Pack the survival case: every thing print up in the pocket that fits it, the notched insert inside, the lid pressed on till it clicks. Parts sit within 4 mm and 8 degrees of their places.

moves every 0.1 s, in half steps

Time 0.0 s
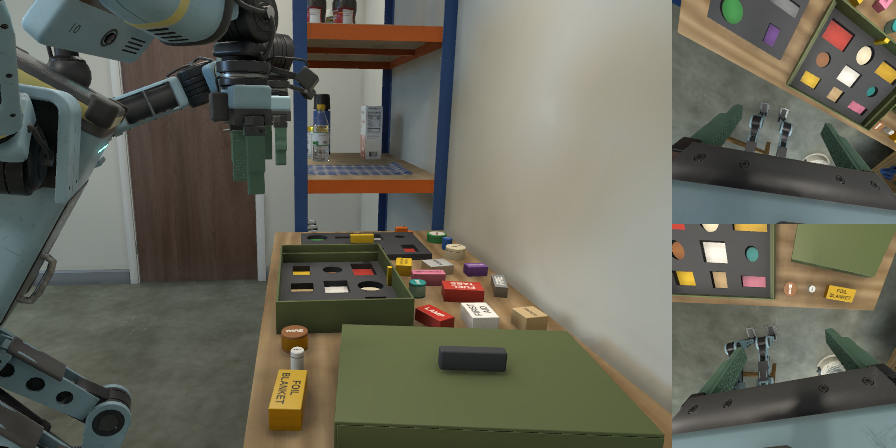C513 R469525412500600500536500407110e425465349 L466526499500600500534500406110e415484556

hold
B503500496
B512499485
B523499469
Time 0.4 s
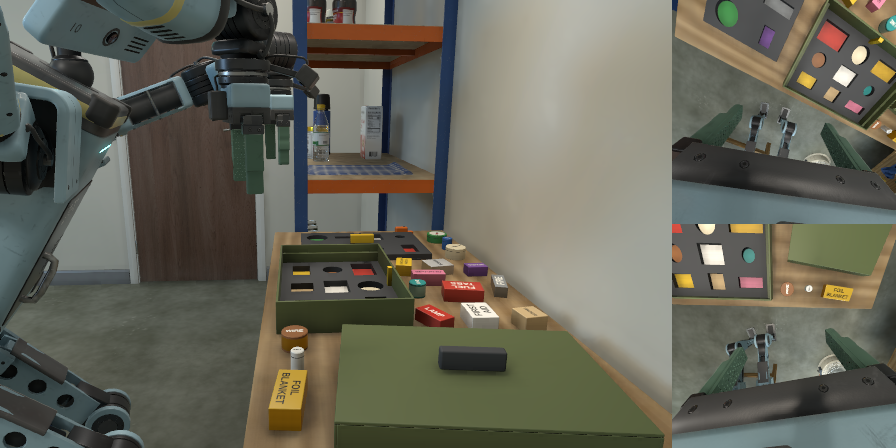C513 R470524409501600500533500405110e425465348 L469526496501600500532500405110e419484555

B534498455
B543497444
B548496437
B552495432
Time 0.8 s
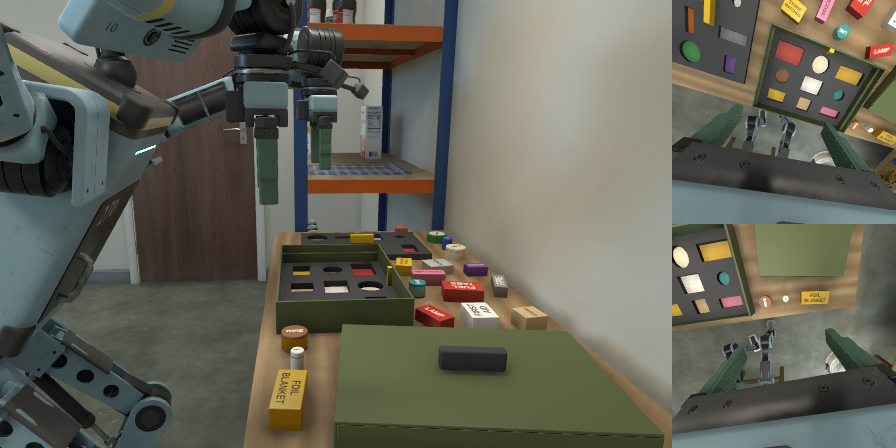C513 R479525393500600500515500401110e423465341 L494526479500600500514500401110e451484547

B553494430
B551495432
B546496438
B539497447
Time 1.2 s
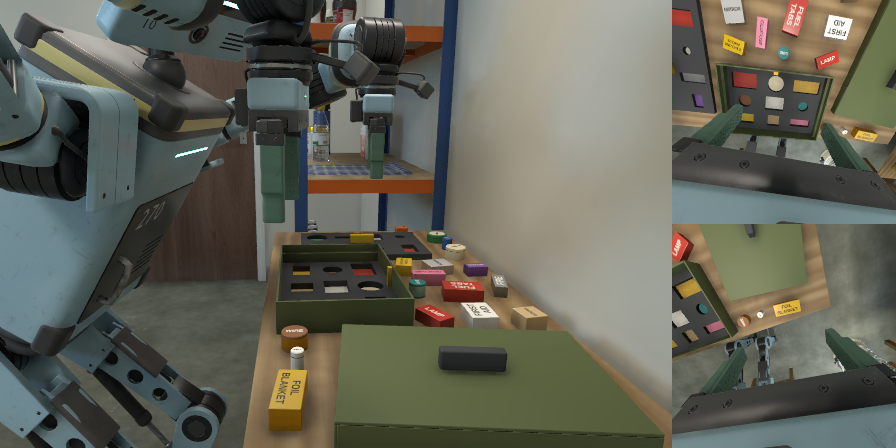C513 R485525375500600500497500400110e419465333 L515527456500600500496500400110e489484528

B530497459
B520498473
B509500488
hold
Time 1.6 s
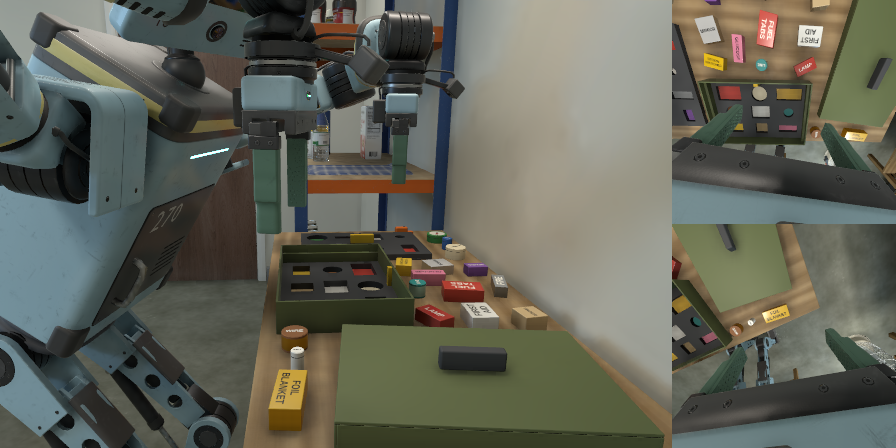C513 R486525366500600500488500401110e417465330 L524527444500600500487500401110e504484518

hold
hold
hold
hold
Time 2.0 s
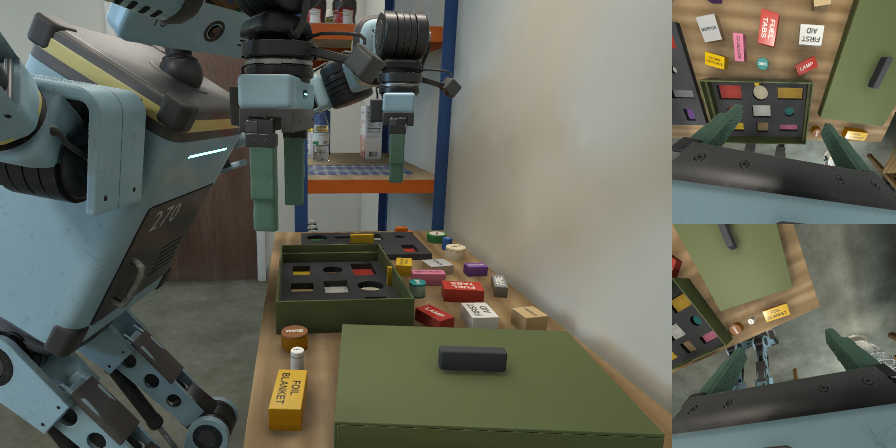C513 R485525366500600500488500401110e417465330 L523526444500600500487500401110e504484519

hold
hold
hold
R499500498
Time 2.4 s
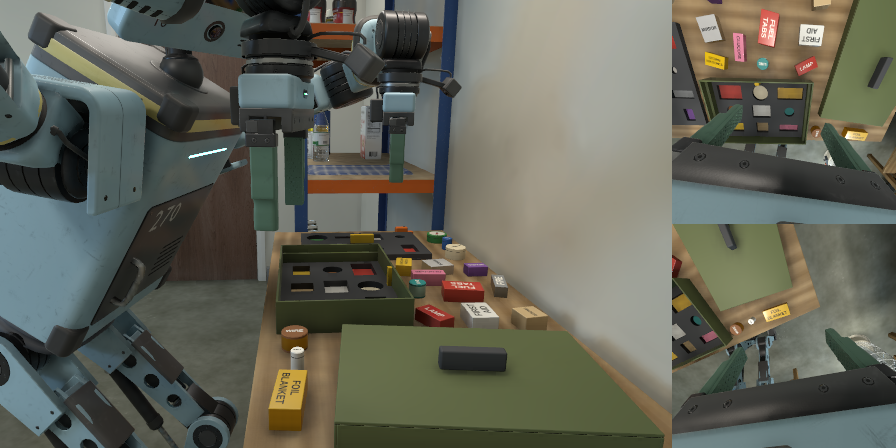C513 R485525366500600500488500401110e417465330 L523526445500600500487500401110e504484519

R498502494502502499500
R495502491502506499500
R493502485501508497500
R493504483503508497500e478512490
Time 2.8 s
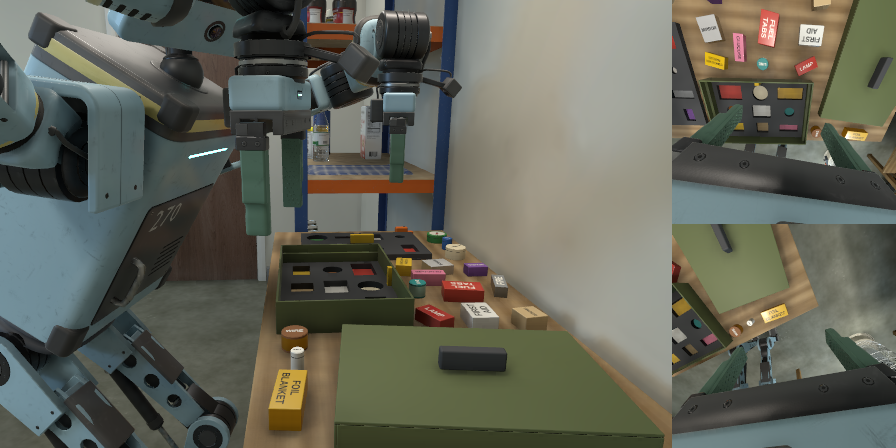C513 R484525364502600501484501401110e415467329 L523526445500600500487500401110e504484519

R489506480506510498500e475516489
R487508479506512498500e474522485
R487510479508514498500e472526484
R487512479510514497500e471532482
